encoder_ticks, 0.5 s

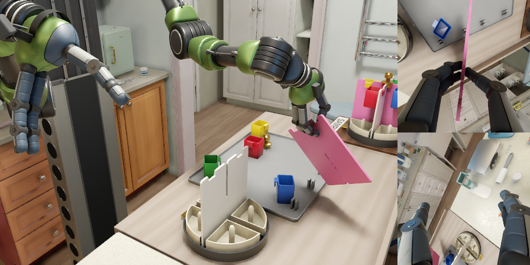R joints 30 18 121 43 -75 119, 631 -432 443, 65 -21 -73, -68 -59 -44, 126, tips 0 -75 146, 12 74 147, -12 74 147. L joints -19 39 60 -58 -90 -97, 721 151 243, 16 28 -95, 35 88 32, 0, tips 0 8 145, 12 -8 146, -12 -7 147. Torso joints 826. Base. Camera 1049 -656 629, -60 68 -43, 76 65 -3
2390,2255,3420,2535,1194,3398,126,0,-75,146,12,74,147,-12,74,147,1837,2487,2734,1383,1027,941,0,0,8,145,12,-8,146,-12,-7,147,826,0,0,2048

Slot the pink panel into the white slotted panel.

2390,2255,3420,2536,1194,3398,126,0,-75,146,12,74,147,-12,74,147,1842,2553,2684,1566,851,1365,0,0,-20,126,12,15,133,-12,17,133,826,0,0,2048
